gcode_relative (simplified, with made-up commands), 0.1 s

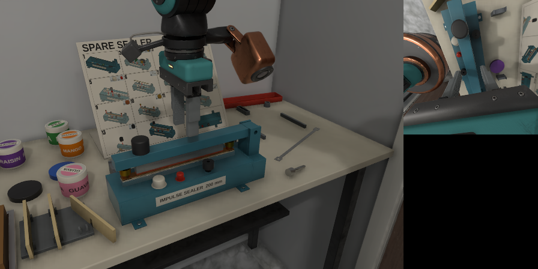R 540 202 142, 0 0 -100, 97 23 0, 44. Camera 33 313 379, 86 -24 -45, -27 -96 0

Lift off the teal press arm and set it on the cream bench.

G91 G1 X-0.2 Y0.1 Z-8.5
